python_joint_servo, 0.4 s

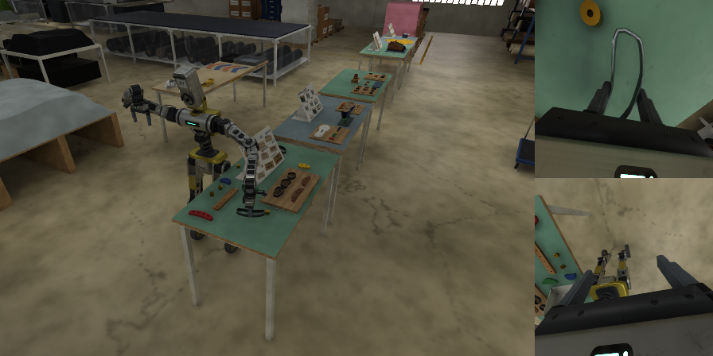R joints 129 47 -85 101 -55 115 -116, 348 -206 450, 0 0 -100, 0 -100 0, 110. L joints 82 69 -109 48 -75 69 89, 415 616 58, -1 1 -100, 93 36 0, 46. Torso joints 486. Base. Camera 1768 1380 1313, -75 -37 -54, -44 90 1
right.servo_j([2.243, 0.824, -1.486, 1.771, -0.960, 2.011, -2.033])
right.gripper.move(0.110)
left.servo_j([1.432, 1.199, -1.896, 0.846, -1.307, 1.203, 1.546])
left.gripper.move(0.046)
torso.move(0.486)
base.move(0.000, 0.000, 0.000)

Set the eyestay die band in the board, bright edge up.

right.servo_j([2.243, 0.825, -1.486, 1.773, -0.960, 2.011, -2.033])
left.servo_j([1.461, 1.527, -1.856, 1.083, -1.386, 1.221, 0.883])
left.gripper.move(0.036)
